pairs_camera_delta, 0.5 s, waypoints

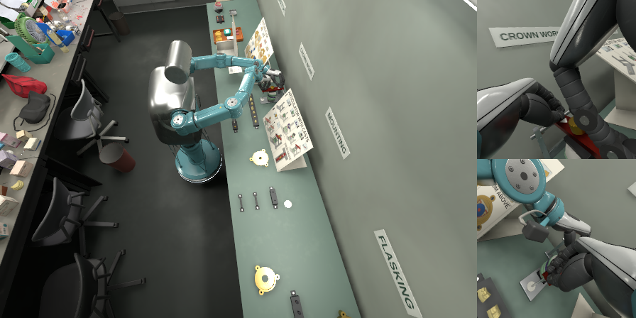R 176 -498 1396, 5 41 91, 89 -43 15, 4, tips 14 35 124, 24 51 125, 5 57 125. L 294 -512 1398, 43 81 40, -78 11 62, 0, tips 16 -45 123, 21 -54 126, 4 -52 125. Base. Camera 1168, -3 -44 -90

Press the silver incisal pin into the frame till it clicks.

R: position x=+1 y=-1 z=-2 rotation rx=-0.3 ry=-0.4 rz=+0.3 grip=-4 thumb thumb_x=+4 thumb_y=+23 thumb_z=-10 index index_x=-3 index_y=-11 index_z=-5 middle middle_x=+0 middle_y=-13 middle_z=-6 | L: position x=+1 y=+4 z=+9 rotation rx=+0.3 ry=-0.8 rz=+0.5 thumb thumb_x=+0 thumb_y=-4 thumb_z=-1 index index_x=+0 index_y=+4 index_z=-1 middle middle_x=+0 middle_y=+3 middle_z=-1 | base forward=+0 left=+0 turn_left=+0.0
